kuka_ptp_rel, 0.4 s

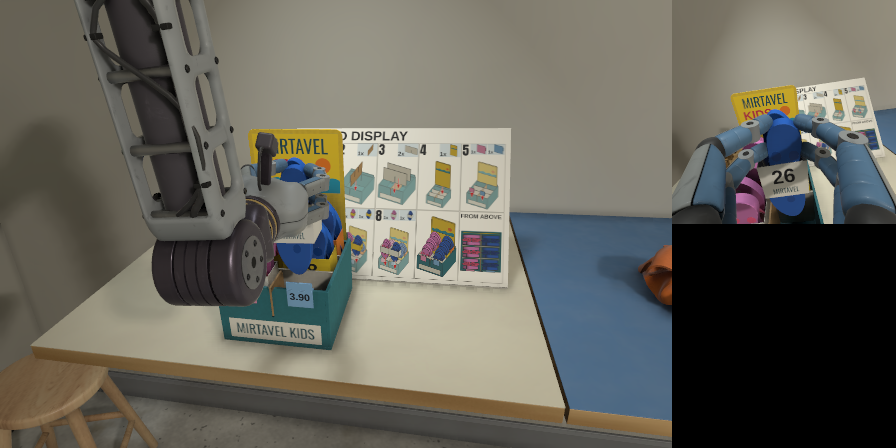R joints 11 49 126 106 86 -79, 736 146 271, 45 89 -4, 89 -45 -12, 22, tips 19 -19 144, 18 18 145, -18 25 146, -18 -25 146. Torso joints 525. Base. Camera 643 -457 475, 22 89 -41, 97 -26 -4

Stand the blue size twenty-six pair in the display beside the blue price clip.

PTP_REL {A1 -0.16, A2 1.14, A3 -0.37, A4 0.65, A5 -0.98, A6 -0.86}
GRIP(7.2)
